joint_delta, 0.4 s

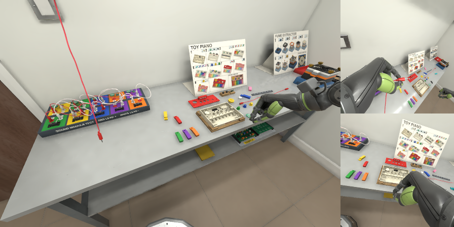R joints 95 75 -84 109 98 -58 28, 470 -266 135, -9 36 -93, 97 23 0, 0, tips 14 41 123, 18 52 126, 6 44 68, -10 41 60, -22 41 55. L joints 136 61 -81 81 115 -81 62, 449 264 493, 13 -77 -63, -99 -16 0, 1, tips 15 -35 124, 16 -56 126, 6 -45 64, -10 -43 57, -22 -41 52. Torso joints 240. Base. Head 6 42. Camera 104 8 466, 74 7 -67, 10 -100 0

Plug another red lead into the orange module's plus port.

R500499500499500500500500t501503499i500497499m500500499r500500500l500500500 L499499500499500500500499t501492498i501508497m500500499r500500500l500499499 B514492544
